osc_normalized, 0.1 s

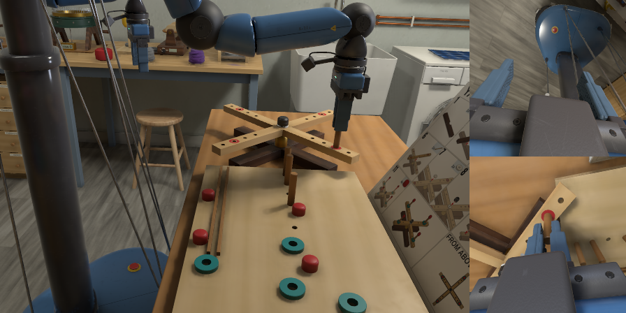R 515 -348 135, 0 0 -100, -41 -91 0, 12. L 165 205 176, 0 0 -100, 0 -100 0, 94. Base. Camera -48 -1035 438, 36 83 -42, 92 -39 3

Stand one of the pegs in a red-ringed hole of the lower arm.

[-0.002, 0.002, 0.004, 0.000, 0.000, 0.007, 0.53, 0.000, 0.000, 0.000, 0.000, 0.000, 0.000, -1.00, 0.000, 0.000, 0.000]
